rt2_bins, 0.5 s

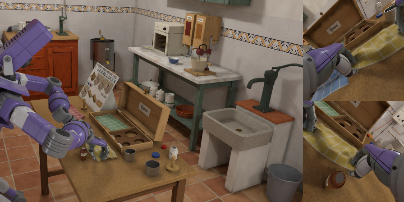R 466 -208 19, 3 0 -100, 100 9 3, 22, tips 15 28 124, 21 65 125, 4 65 125, -13 66 121. L 468 -11 17, 17 0 -98, -98 -2 -17, 19, tips 15 -31 124, 21 -65 125, 4 -65 125, -13 -65 122. Base. Camera -39 -1528 877, 48 80 -35, 87 -49 8

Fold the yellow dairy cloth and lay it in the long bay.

0 128 128 130 128 130 128 196 128 128 128 128 128 128 128 128 128 128 128 128 127 128 131 128 139 128 195 128 127 128 128 128 128 128 128 128 128 128 128 128 128 128
